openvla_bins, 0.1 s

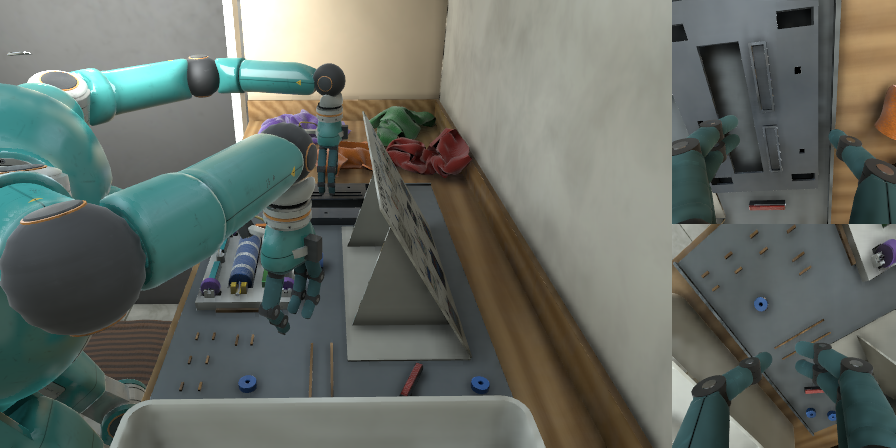R -60 124 750, 0 88 48, 48 -42 77, 25, tips 0 -22 145, 12 20 146, -12 20 146. L -13 -109 1316, 1 89 46, 14 -46 88, 99, tips 0 59 146, 12 -58 146, -12 -58 147. Base. Camera 606, 0 -87 -49

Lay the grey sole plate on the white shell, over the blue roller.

128 128 128 128 128 128 50 128 128 128 128 128 128 128 128 128 127 134 131 128 128 128 202 128 128 128 128 128 128 128 128 128 128 128 128
